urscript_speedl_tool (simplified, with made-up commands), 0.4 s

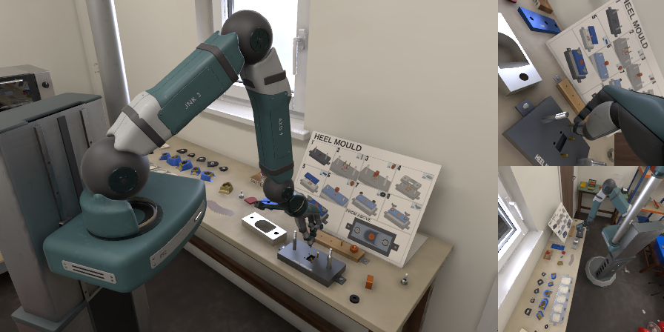R 168 618 813, 19 97 -16, 66 -1 76, 0, tips 15 38 125, 16 54 126, 6 44 72. Base. Camera 682, -1 43 90, 100 2 0

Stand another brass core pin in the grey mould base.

speedl(in_tool([0.008, -0.017, 0.016, 0.01, 0.01, 0.02]), a=5)
rq_move(255)
set_thumb([0.000, 0.000, 0.000])
set_index([0.000, 0.000, 0.000])
set_middle([0.000, 0.000, 0.000])
set_base([0.000, 0.000, 0.000])
